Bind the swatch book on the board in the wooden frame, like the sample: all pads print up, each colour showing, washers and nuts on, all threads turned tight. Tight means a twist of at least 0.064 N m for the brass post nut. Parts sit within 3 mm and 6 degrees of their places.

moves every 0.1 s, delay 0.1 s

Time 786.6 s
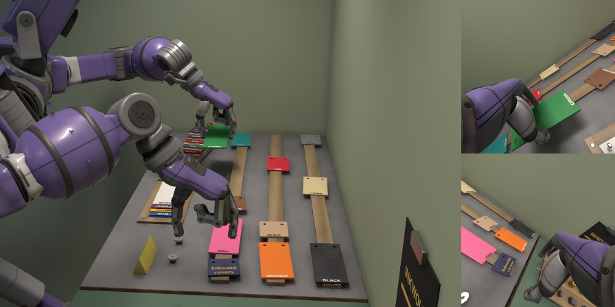C520 R489611451500600500600500493049t515503624i515590626m506544574r490540566e406581408 L488614582502600500400502507035t515488624i515421625m506455563r490458556e420581645

L468500458e520497485
L467500458e523499482
L467499458e526497477
L469500459
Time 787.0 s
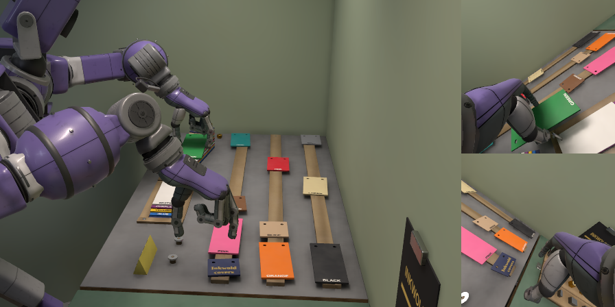C520 R489611451500600500600500493049t515503624i515590626m506544574r490540566e406581408 L475613564502600500400502507035t515488624i515421625m506455563r490458556e428579639

L474505466
L479510473
L489511485
L496510494
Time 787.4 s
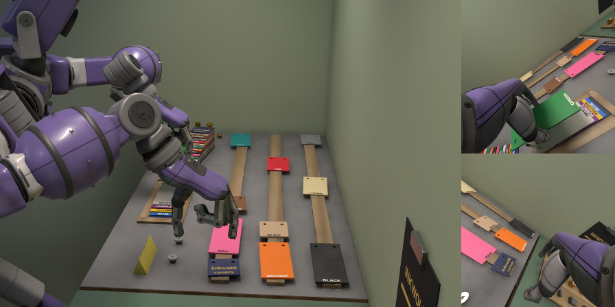C520 R489611451500600500600500493049t515503624i515590626m506544574r490540566e406581408 L464616551502600500400502507035t515488624i515421625m506455563r490458556e438580628

L499506499
hold
hold
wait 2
L500504501
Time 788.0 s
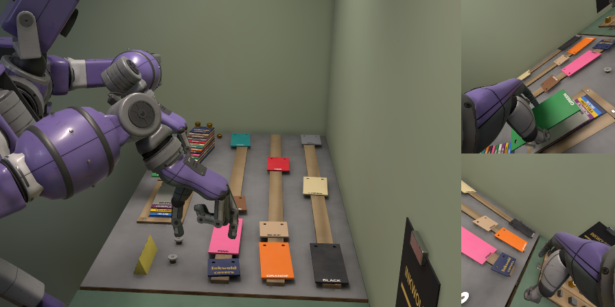C520 R489611451500600500600500493049t515503624i515590626m506544574r490540566e406581408 L464618550502600500400502507035t515488624i515421625m506455563r490458556e439582627

L500507501
L500508500
L501506500
L500507500
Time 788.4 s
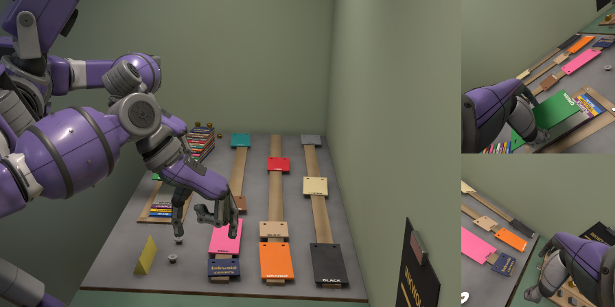C520 R489611451500600500600500493049t515503624i515590626m506544574r490540566e406581408 L464620550501600500400501507035t515488624i515421625m506455563r490458556e438583627

L500508500
L500505500
hold
hold
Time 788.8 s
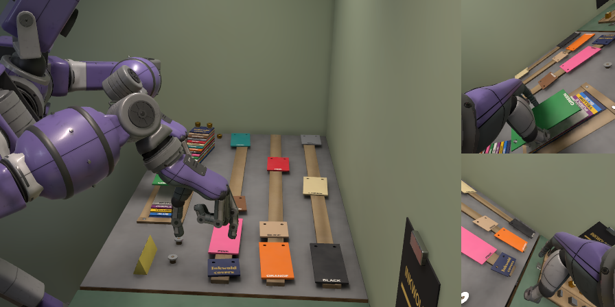C520 R489611451500600500600500493049t515503624i515590626m506544574r490540566e406581408 L464623550501600500400501507035t515488624i515421625m506455563r490458556e438585628

L500506500
L500514500499500500500
L500521500e496510503
L500523500498500500500
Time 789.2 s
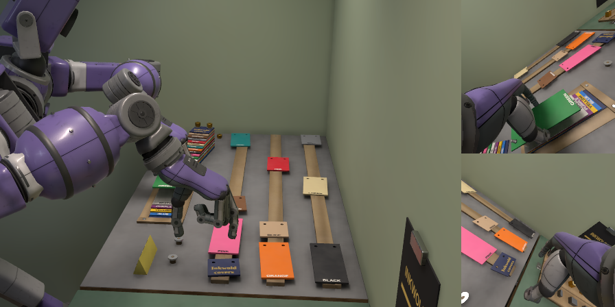C520 R489611451500600501600500493049t515503624i515590626m506544574r490540566e406581408 L464625550502600500400502507035t515488624i515421625m506455563r490458556e437587628

L500518500
L500512500
L500506500
hold
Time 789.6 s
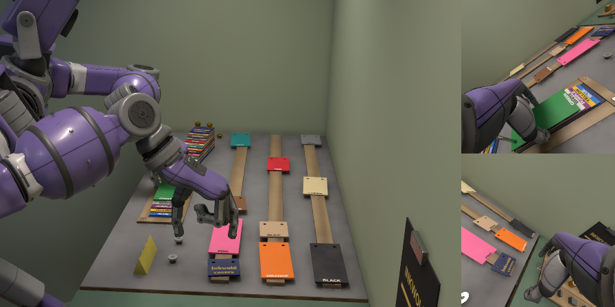C520 R489611451500600500600500493049t515503624i515590626m506544574r490540566e406581408 L464634550501600498400502507035t515488624i515421625m506455563r490458556e436591629

hold
Lt501493500i501507500
Lt500501500i500501500
Li500499500
L501498500t500501500i500498500
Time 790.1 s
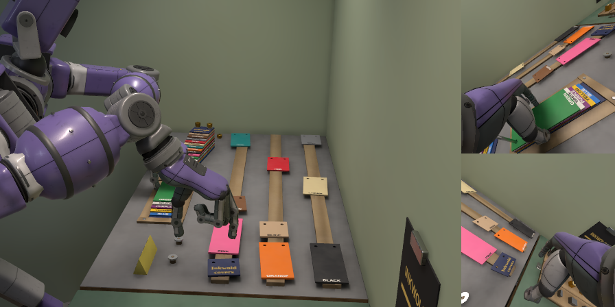C520 R489611451500600500600500493049t515503624i515590626m506544574r490540566e406581408 L464634550501600498400502507036t515489625i515420626m506455563r490458556e436591629

L500493500t500502500i500498500
L500486500t500503500i500497500
L500474500t500508500i500491500m500501504r500501504
R500500501 L501464502t500505500i500492500m500500506r500501505e504476501
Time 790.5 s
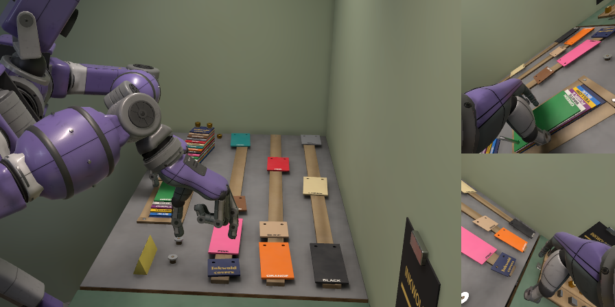C520 R489611451500600500600500493049t515503624i515590626m506544574r490540566e406581408 L464631550501600498400502507040t515492625i515418626m506455563r490458556e436590629

R501501506 L507462510m500500506r500501505
R502502513 L515467521m500500506r500501506
R505503525 L522480533m500501505r500501505
R507505537 L526493542m500501504
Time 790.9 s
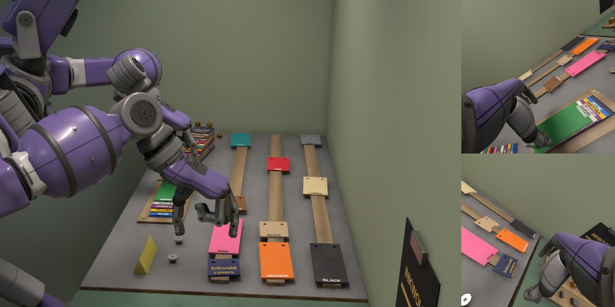C520 R489611454500600500600500493049t515503624i515590626m506544574r490540566e408580408 L467616555501600498400502507049t515497625i515410626m506455570r490459562e435581632

R508508545 L523499547501500500500r500500502
R509510549 L516499550m500500501
R509514551500500499500 L510497552m500500501e458496529
R508518549 L506497553e458494524
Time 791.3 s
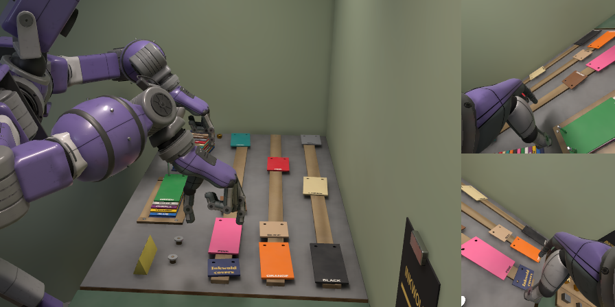C520 R493614472500600500600500493049t515503624i515590626m506544574r490540566e423573412 L476614574501600499400501507048t515497625i515410626m506456574r490460566e421580645

R508523545 L502497553
R507528542e542491528 L499497554
R505529531 L498497552
R504527520500500499500 L497496553501499501500
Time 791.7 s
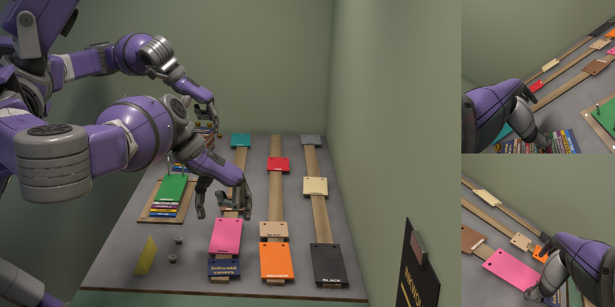C520 R496624491501600500600499493049t515503624i515590626m506544574r490540566e443568423 L478613597501600499400501507048t515497625i515410626m506457574r490460566e402579654

R502521509 L496496552
R501513503 L495497550
R500506500 L496497544
R499502500 L497498536
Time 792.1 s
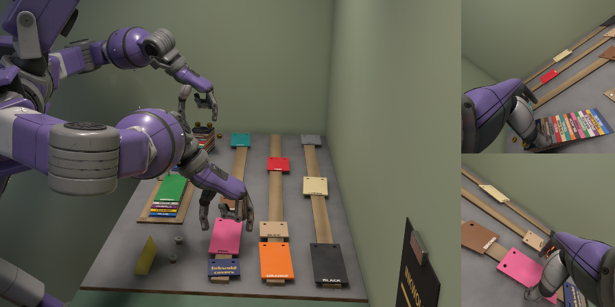C520 R497633497502600500600498493049t515503624i515590626m506544574r490540566e449570428 L476611619500600499400500506048t515497625i515410626m506457574r490460566e387577658

L498499523
L499499515
L500499507
hold
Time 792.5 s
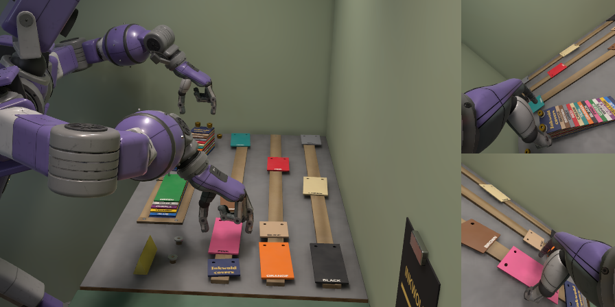C520 R497633497502600500600498493049t515503624i515590626m506544574r490540566e449570428 L475611630500600499400500506048t515497625i515410626m506457574r490460566e382577658

L500500500
hold
hold
R500507500t500506500i500496500
R500512500
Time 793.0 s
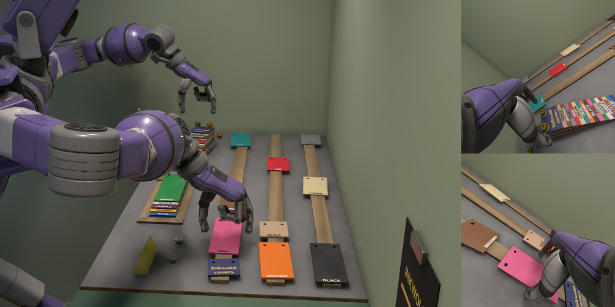C520 R497633497502600500600498493049t515503624i515590626m506544574r490540566e449570428 L475610631500600500400500506048t515497625i515410626m506457574r490460566e382577658

R500510500t500506500
Rt500505500i500496500
Rt500505500i500496500
Ri500496500
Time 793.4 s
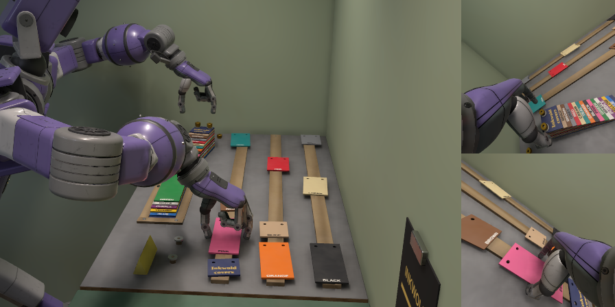C520 R497637497502600500600498493039t515510624i515585626m506544574r490540566e449572428 L475610631500600500400500506048t515497625i515410626m506457574r490460566e382577658

Rt500504500i500496500
R500499500t500499500i501500500
R499494500t501504500i501495500m500500499r500500499
R499487502t501509499i501491499m500500497r500500497
R495476508t501513499i501487499
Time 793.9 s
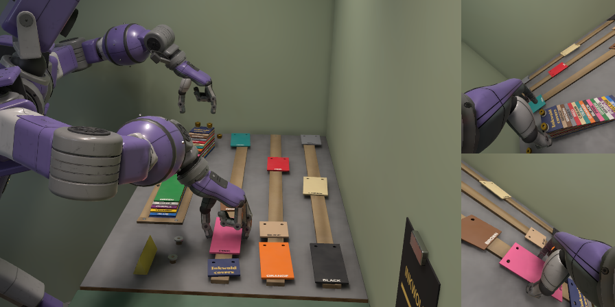C520 R497636497502600500600498493037t515512624i515583626m506544574r490540566e449571428 L475610631500600500400500506048t515497625i515410626m506457574r490460566e382577658

R491468515m500500497r500500497
R486465524t501514499i501487499m500500497r500500497e512479514
R482465532m500500497
R478472538m500500497r500500497
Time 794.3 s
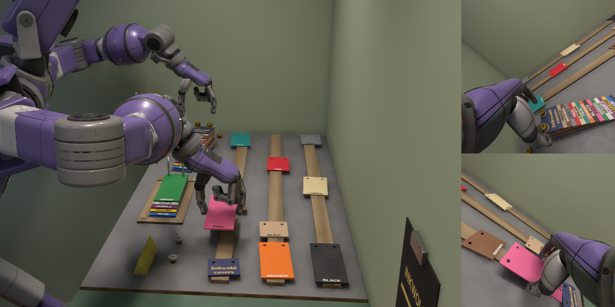C520 R493624503502600500600498493034t515513624i515581625m506544570r490541562e452566431 L475610631500600500400500506048t515497625i515410626m506457574r490460566e382577658

R475479541m500500497r500501497
R474488544
R474494545i501486498m500500497r500501497e525483550
R473498546e523487555
